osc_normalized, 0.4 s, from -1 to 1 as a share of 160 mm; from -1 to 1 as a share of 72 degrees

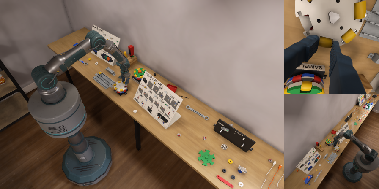R 361 -506 900, 14 10 -98, 79 59 17, 27. Base. Camera -943 -486 2235, 64 -9 -77, -16 -99 -1

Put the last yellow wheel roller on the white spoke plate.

[0.010, 0.007, 0.099, 0.000, 0.001, -0.007, 0.39, 0.000, 0.000, 0.000]
